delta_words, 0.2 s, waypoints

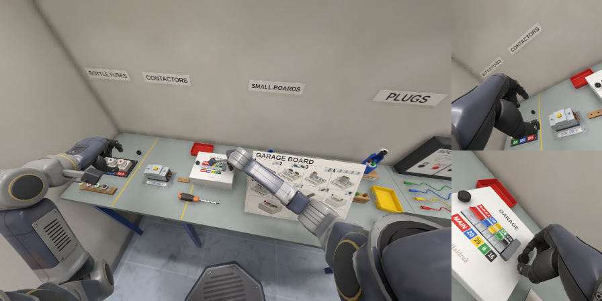R 24 626 462, 0 100 4, -12 -4 99, 7, tips 15 31 124, 16 63 125, 7 45 63, -10 43 56, -22 42 51. L -345 378 308, 0 92 39, 0 39 -92, 32, tips 15 -15 125, 15 -78 126, 7 -44 74, -10 -40 66, -22 -39 59. Base. Camera 725, 0 74 67, 100 0 0

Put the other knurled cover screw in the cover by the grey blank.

R down 2 tipaway 0 close 7t501512497i502488496m500500500r500500500l500500500 L right 0 tipaway 0 close 1t500500500i500500500m500500500r500500500l501500500 B500500500
